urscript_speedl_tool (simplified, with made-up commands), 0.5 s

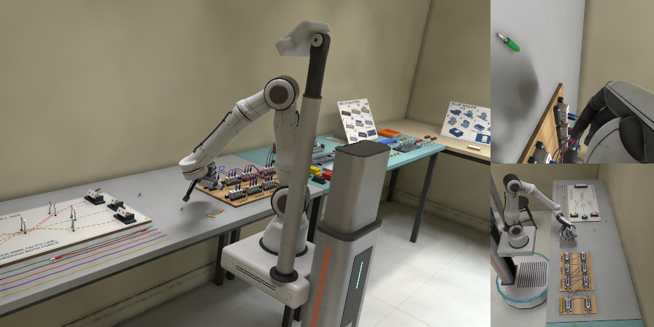R -35 691 1825, 68 50 54, -62 0 79, 7, tips 24 46 155, 25 87 157, 9 62 105, -14 58 93, -30 56 84. Base. Camera 785, 4 31 95, 99 -12 0

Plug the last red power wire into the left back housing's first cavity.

speedl(in_tool([0.134, -0.049, -0.191, -0.04, 0.44, -0.02]), a=5)
rq_move(242)
set_thumb([0.000, 0.000, 0.000])
set_index([0.000, 0.000, 0.000])
set_middle([0.000, 0.000, 0.000])
set_ring([0.000, 0.000, 0.000])
set_little([0.000, 0.000, 0.000])
set_base([0.000, 0.000, 0.000])
